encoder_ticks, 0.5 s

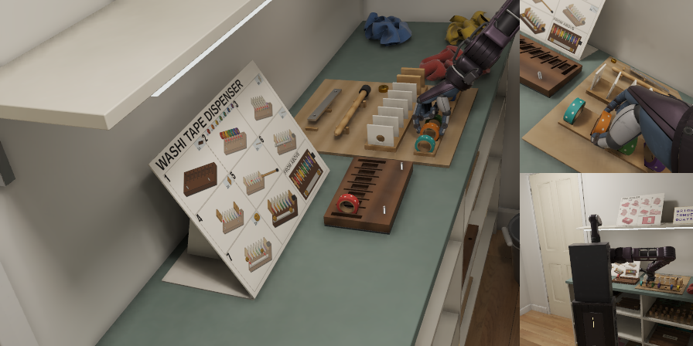R joints 50 96 -89 128 21 -30 98, 364 -326 39, 10 30 -95, 95 -30 0, 23, tips 13 13 104, 13 62 105, 5 37 54, -8 33 50, -17 33 45. Torso joints 661. Base. Camera 488 992 785, 18 -83 -53, -98 -12 -14
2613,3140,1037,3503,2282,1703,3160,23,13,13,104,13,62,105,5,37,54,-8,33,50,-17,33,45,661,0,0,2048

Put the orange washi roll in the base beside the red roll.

2633,3137,1142,3566,2442,1590,3056,9,14,29,102,15,47,102,5,38,53,-8,34,48,-17,34,43,661,0,0,2048
